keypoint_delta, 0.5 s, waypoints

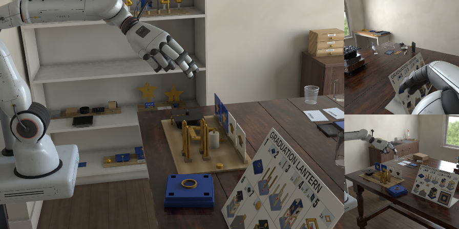R 11 382 1376, 56 82 13, 40 -13 -91, 134, tips 22 -10 176, 34 144 178, 9 146 178, -14 57 94, -31 55 85. Base. Camera 778, -1 37 93, 100 4 0

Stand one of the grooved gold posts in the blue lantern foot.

R551544571442529436450532525t500520500i500479500m500479500r500499501l500500500 B500500500
